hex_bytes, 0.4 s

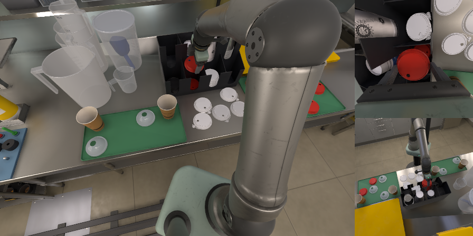R 84 484 583, -7 95 31, 19 31 -93, 87. Base. Head 20 60. Camera 672, 0 87 50, 100 0 0

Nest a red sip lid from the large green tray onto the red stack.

80C7F88F96F880A7FF421800800800800800
